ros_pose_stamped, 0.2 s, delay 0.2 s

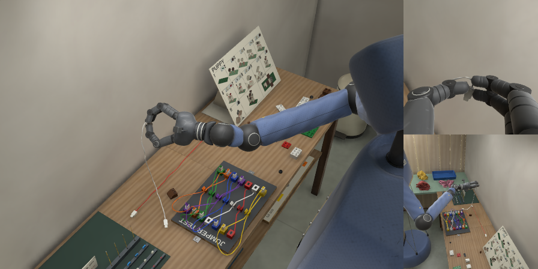R 847 -69 383, 92 38 -11, 33 -59 74, 5, tips 0 -15 158, 15 10 157, -15 15 161. Base. Camera -80 654 1445, 49 -52 -69, -73 -68 -1
pose: {position: {x: 0.8471, y: -0.0688, z: 0.3834}, orientation: {x: 0.608, y: 0.429, z: 0.652, w: 0.145}}
gripper: {position: 0.0048}
thumb: {thumb_x: 0.0000, thumb_y: -0.0150, thumb_z: 0.1582}
index: {index_x: 0.0152, index_y: 0.0101, index_z: 0.1572}
middle: {middle_x: -0.0152, middle_y: 0.0145, middle_z: 0.1606}
base: {forward: 0.0000, left: 0.0000, turn_left: 0.000}

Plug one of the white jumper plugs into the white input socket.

pose: {position: {x: 0.9083, y: -0.0639, z: 0.3763}, orientation: {x: 0.608, y: 0.430, z: 0.651, w: 0.144}}
gripper: {position: 0.0000}
thumb: {thumb_x: 0.0000, thumb_y: -0.0100, thumb_z: 0.1551}
index: {index_x: 0.0152, index_y: 0.0104, index_z: 0.1574}
middle: {middle_x: -0.0152, middle_y: 0.0078, middle_z: 0.1574}
